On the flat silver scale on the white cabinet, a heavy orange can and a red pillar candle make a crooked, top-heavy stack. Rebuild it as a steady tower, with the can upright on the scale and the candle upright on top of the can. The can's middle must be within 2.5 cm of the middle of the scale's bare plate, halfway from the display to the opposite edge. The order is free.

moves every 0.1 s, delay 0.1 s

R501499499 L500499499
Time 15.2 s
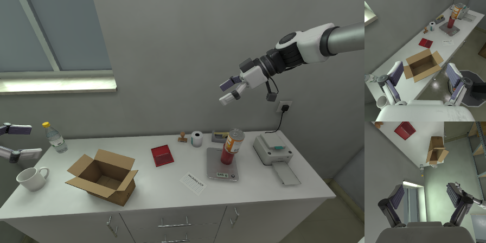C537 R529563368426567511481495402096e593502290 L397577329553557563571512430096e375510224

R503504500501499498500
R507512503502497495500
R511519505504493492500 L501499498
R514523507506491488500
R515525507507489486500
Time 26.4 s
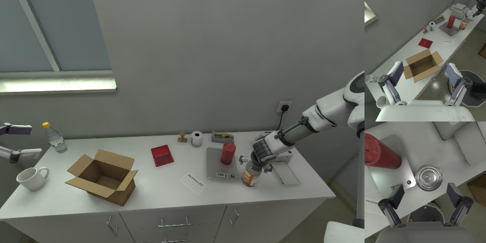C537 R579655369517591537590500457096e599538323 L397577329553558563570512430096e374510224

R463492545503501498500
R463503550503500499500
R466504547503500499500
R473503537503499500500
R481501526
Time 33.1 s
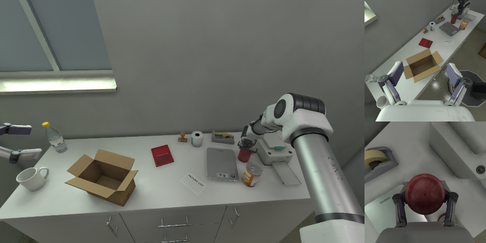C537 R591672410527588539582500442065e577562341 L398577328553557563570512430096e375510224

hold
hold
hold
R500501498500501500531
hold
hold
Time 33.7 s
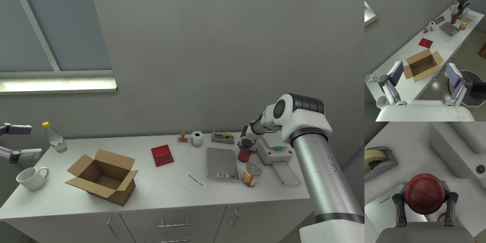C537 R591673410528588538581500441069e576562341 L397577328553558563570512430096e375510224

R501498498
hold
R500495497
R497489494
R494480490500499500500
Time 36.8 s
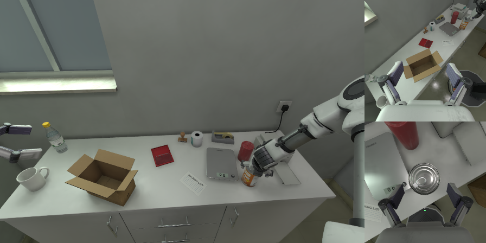C537 R584666369518591538590500457096e600545327 L397577329553558563571512430096e375510224

R506528512
R504519508
R502509503
hold
hold
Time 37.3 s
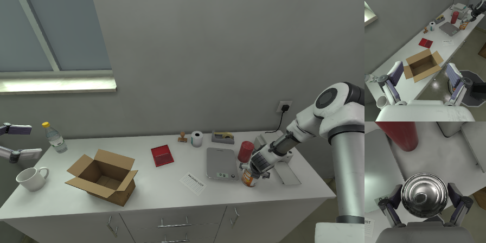C537 R586675372518591538590500457096e595551331 L397577328553558563570512430096e375510224

R500499499500500500460
R500499499500500500460
R500499499500500500460
R500499499500500500472
hold
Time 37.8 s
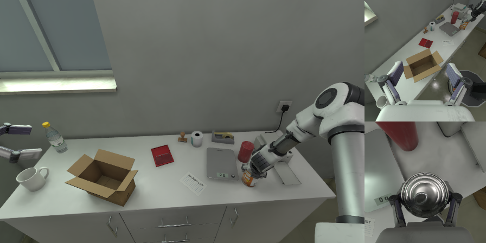C537 R586674372518591538590500457074e595551331 L397577328553558563570512430096e375510224

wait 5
R500500500
hold
hold
hold
R500493499
R500486499
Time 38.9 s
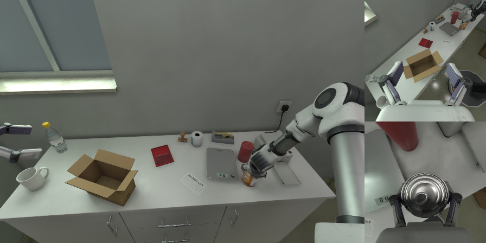C537 R586674373518591538590500457074e595551331 L397577328553558563570512430096e375510224

R500477499
R500472498
R500473498
R499479498
hold
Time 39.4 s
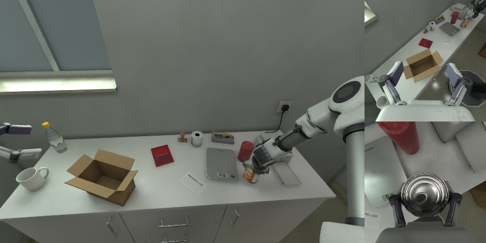C537 R586664372518591538590500457074e600544326 L397577328553558563570512430096e374510224

R500495500
hold
hold
hold
hold
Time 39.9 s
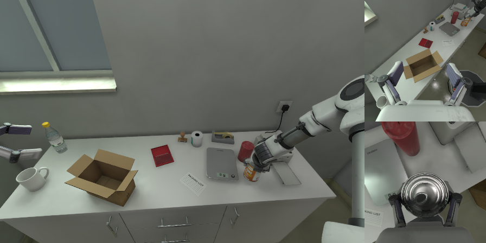C538 R586663372518591538590500457074e601543325 L397577328553558563570512430096e374510224

hold
R499497498
hold
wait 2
R493498505500499500500
R485498513500497500500
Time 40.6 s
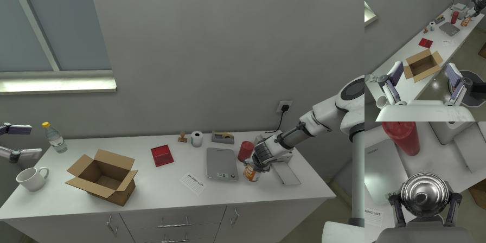C537 R586663372518591538590500457074e601543325 L397577328553558563570512430096e374510224

R474498524500494500500
R467497532500492500500
R462497537501491500500
R460497539501491500500
R459497540501490500500
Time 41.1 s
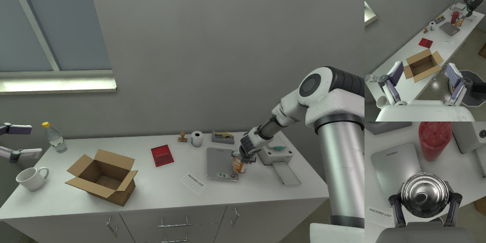C538 R570663388514591539595499468074e576543334 L397578328552558563571512430096e375510223

R460498539501490500500
R465504534501491501500
R473510526501493501500
R484514515
R494513506
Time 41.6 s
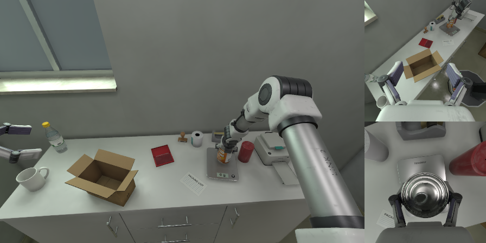C538 R555667403509591541598500480074e559550339 L398578328553558563571512430096e375510223

R500509500
hold
R501500496
hold
hold
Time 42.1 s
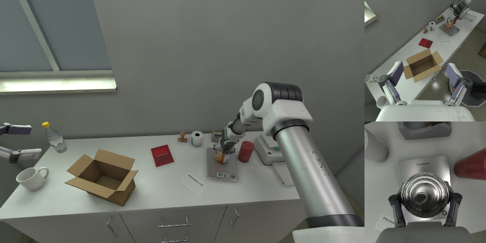C537 R555670404508591541598500480074e558553340 L398577328553558563570512430096e375510223

hold
hold
R501500498500500500522
R501499498
hold
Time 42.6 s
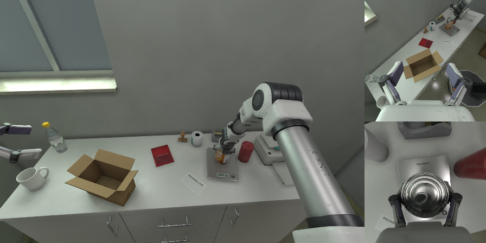C537 R555670404508591541598500480078e559553340 L398577328553557563570512430096e375510223

hold
R501499497
R501497497
R500489494
R499480489
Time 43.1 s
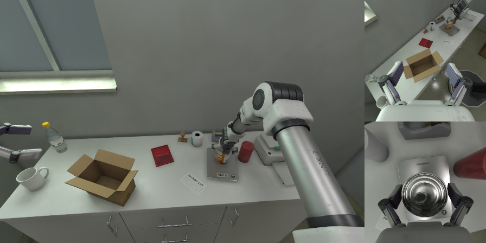C538 R555668403508591541598500480096e559552340 L398578328553558563570512430096e375510223

R500468483
R504461480
R521465484
R539477491
R552494500
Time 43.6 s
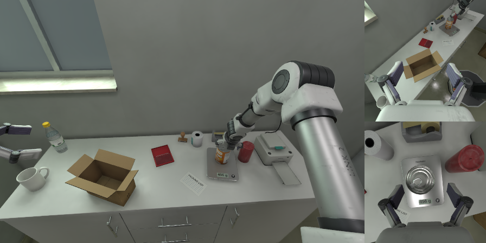C537 R559654398508590542598500481096e565539335 L398578328553557563570512430096e375510224

R556504507
R554509510
R550509509
R539506506
R528503504
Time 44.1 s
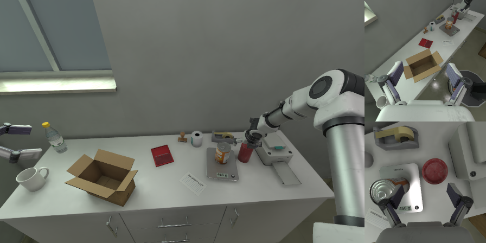C538 R585657402508591541598501481096e590545331 L397577328553558563570512430096e374510223

R514501502
R505500500
hold
hold
hold
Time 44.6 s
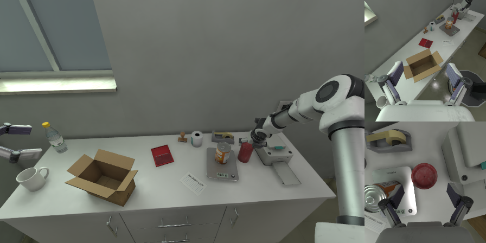C537 R589657403508591541598500480096e592546331 L397577328553558563570512430096e375510224

R501509503
R502519508500501499500
R503530513
R502533516
R502530513
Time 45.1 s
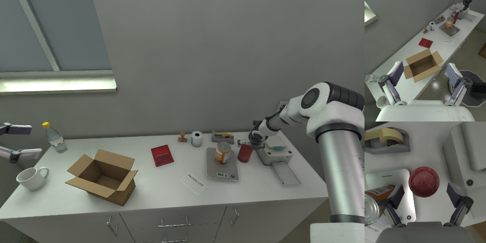C537 R590667407509591541598499479096e586556336 L397577328553558563571512430096e375510224

R502520509
R501510503
hold
hold
R500499498501501500460
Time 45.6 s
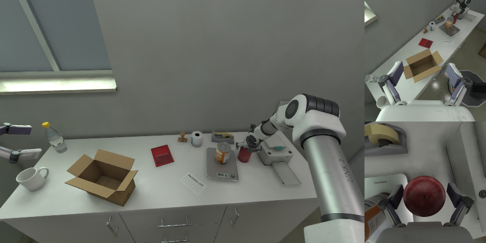C537 R590673410509591541598499480096e584562338 L397577328553558563570512430096e374510223

R500499498501501500460
R500499498500500500460
hold
hold
hold
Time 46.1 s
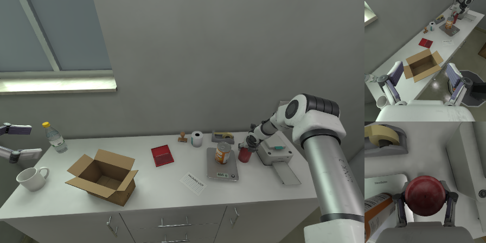C537 R590673410509591541598499479064e584562339 L397577328553557563570512430096e375510224

R500490498
R500478498
R500460498
R499447497
R495440496
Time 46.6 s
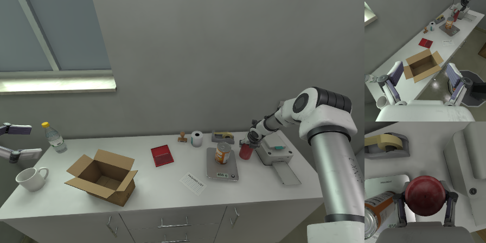C538 R590661410509591541598499479064e587552334 L397577328553558563570512430096e374510223

R490439495
R482445494
R475451494
R475463495
R480474496
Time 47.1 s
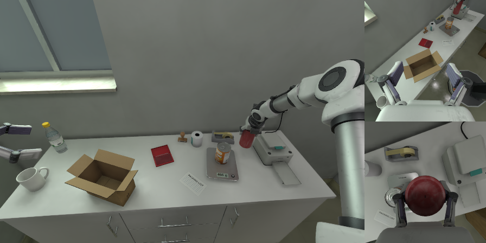C537 R582637409510591541598499479064e586535327 L397577328553558563570512430096e375510224

R489486497
R496494497
hold
hold
hold
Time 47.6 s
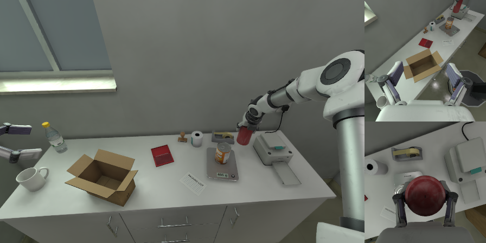C538 R579634408509591541598499479064e585533327 L397577328553558563570512430096e374510223

R489497496
R476497494
R460497491500499500500
R450499490
R448504489
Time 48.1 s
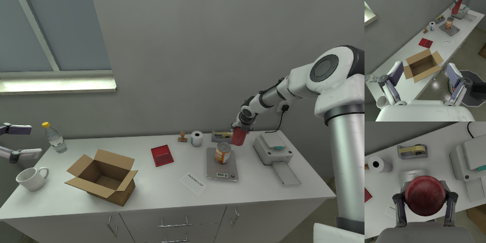C538 R567634406509591541598499480064e574530328 L397577328552558563570512430096e374510223

R455510490501499501500
R473515493
R489516495
R499511497
R502506497
